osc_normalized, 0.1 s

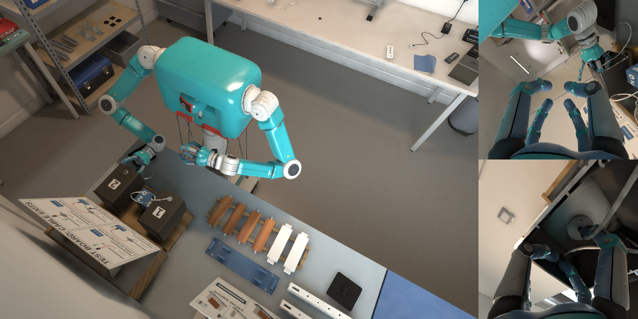R 461 -162 155, 99 -1 10, 1 100 0, 4, tips 0 -8 111, 53 0 123, 0 9 112, -81 0 119. L 289 52 284, 15 -99 -7, -19 4 -98, 29, tips 0 21 123, 22 0 123, 0 -21 123, -22 0 123. Base. Camera 773 596 1337, -46 -26 -85, -51 86 2

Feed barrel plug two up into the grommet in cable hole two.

[0.000, 0.000, 0.000, 0.000, 0.000, 0.000, 1.00, 0.000, 0.000, 0.000, 0.000, 0.000, 0.000, 0.000, 0.000, 0.000, 0.000, 0.000, 0.000, 0.000, 0.000, 0.000, 0.000, 0.000, 0.000, 0.53, 0.000, 0.000, 0.000, 0.000, 0.000, 0.000, 0.000, 0.000, 0.000, 0.000, 0.000, 0.000, 0.000, 0.000, 0.000]
